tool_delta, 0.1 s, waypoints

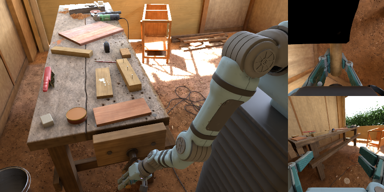R 650 619 874, -81 7 58, 58 11 81, 120. L -84 871 509, -60 80 3, 79 58 21, 24. Camera 1449, 0 60 80, 100 0 0

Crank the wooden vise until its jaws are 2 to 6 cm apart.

R500499500 L499501500500500500494
